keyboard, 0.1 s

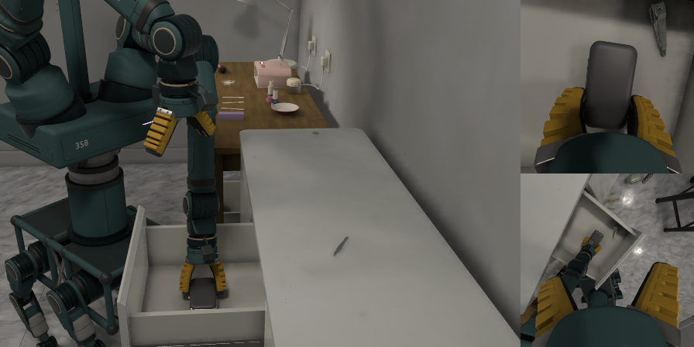R -138 380 931, 0 100 0, -64 0 -77, 87. L -120 782 1039, 3 94 -34, -100 0 -8, 56. Camera 1363, 1 42 91, 100 -2 0

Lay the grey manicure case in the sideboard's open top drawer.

L> f6 x11
